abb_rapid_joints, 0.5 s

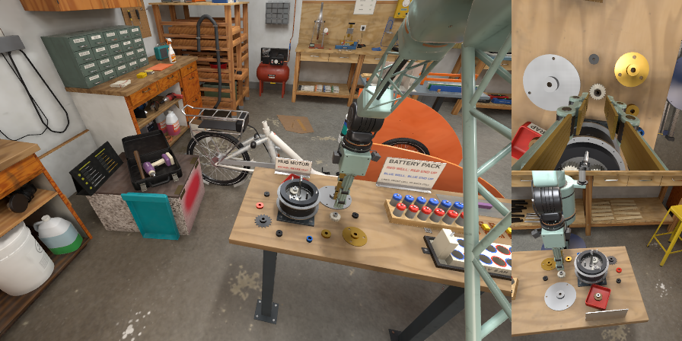R joints -13 39 103 1 37 93, 779 173 105, 0 1 -100, -99 -16 0, 34. Torso joints 148. Base. Camera 61 241 732, 74 29 -60, 36 -93 0
MoveAbsJ [-12.8,39.3,103.3,0.8,37.2,93.1], vmax, fine, tool0;
g_MoveTo 33.8;
Set_torso [148.2];
Set_base [0.0,0.0,0.0];

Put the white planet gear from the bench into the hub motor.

MoveAbsJ [-13.0,41.2,103.9,-0.1,34.9,94.0], vmax, fine, tool0;
Set_base [0.0,0.1,0.0];
